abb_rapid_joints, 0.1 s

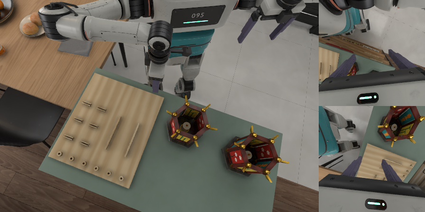R joints 124 49 -97 122 -62 94 0, 338 -182 1104, 1 0 -100, 96 -30 0, 78. L joints 125 61 -73 129 136 -112 81, 241 236 1183, 0 0 -100, 0 100 0, 128. Torso joints 389. Base. Camera 674 -260 1772, -32 10 -94, 16 99 5
T_ROB_R: MoveAbsJ [123.7,48.9,-97.2,122.3,-61.9,93.8,0.2], vmax, fine, tool0;
T_ROB_R: g_MoveTo 77.6;
T_ROB_L: MoveAbsJ [125.1,60.9,-73.3,129.2,136.4,-112.2,80.6], vmax, fine, tool0;
T_ROB_L: g_MoveTo 128.0;
Set_torso [389.0];
Set_base [0.0,0.0,0.0];

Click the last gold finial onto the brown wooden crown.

T_ROB_R: MoveAbsJ [123.7,49.5,-97.1,122.6,-61.3,94.3,0.0], vmax, fine, tool0;
